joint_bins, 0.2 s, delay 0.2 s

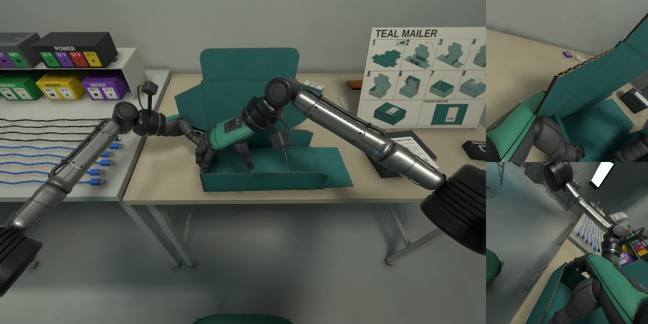R joints 64 26 -61 91 85 -70 -41, 471 40 870, 0 6 -100, -7 100 6, 96, tips 15 -12 123, 20 99 126, 3 107 126, -13 107 122, -28 104 102. L joints 46 31 -35 72 95 -60 17, 580 85 854, -33 -81 -48, -94 26 21, 77, tips 18 -2 125, 21 -94 125, 4 -94 125, -12 -91 121, -27 -90 108. Torso joints 232. Base. Head 0 42. Camera 140 0 1279, 64 0 -77, 0 -100 0

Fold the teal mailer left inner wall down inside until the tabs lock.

128 128 128 128 128 128 128 224 128 128 128 128 137 126 128 128 128 128 128 128 128 128 128 133 124 129 115 133 120 133 205 128 128 128 128 128 128 128 128 128 127 131 128 129 131 130 128 128 128 128 128 128
